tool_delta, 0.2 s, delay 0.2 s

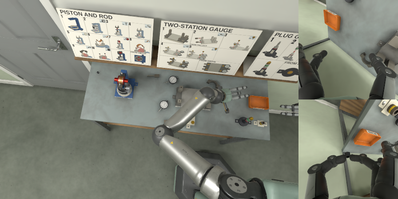R 858 1173 293, -30 84 45, -92 -13 -36, 7, tips 0 -14 129, 23 84 142, 0 11 131, -23 84 142. L 465 1144 344, 59 77 25, -78 62 -6, 106, tips 0 63 145, 23 -103 129, 0 -61 147, -23 -102 129. Base. Camera 1307, 0 96 27, 100 0 0

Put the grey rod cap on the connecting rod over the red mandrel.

R500500500500500500493t500503498i500499500m500495497r500500500 L477505537476495544501t500500500i500500500m500500500r500500500 B500500500
